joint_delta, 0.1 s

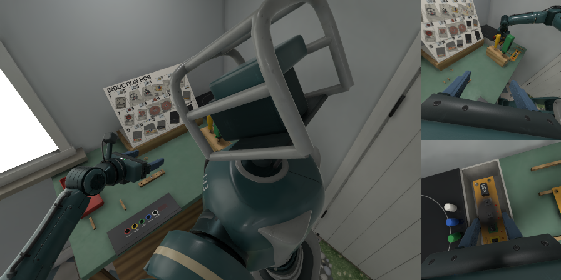R joints 101 85 -122 85 65 -81 118, 336 -658 799, -19 -46 -87, -92 38 0, 49. L joints 83 49 -74 125 105 -42 -14, 377 -7 1025, 7 -86 -50, -100 -9 0, 86. Torso joints 315. Base. Camera -21 281 1488, 37 -65 -67, -88 -48 -3

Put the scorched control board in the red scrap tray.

R521515524514492461482490 B500500500
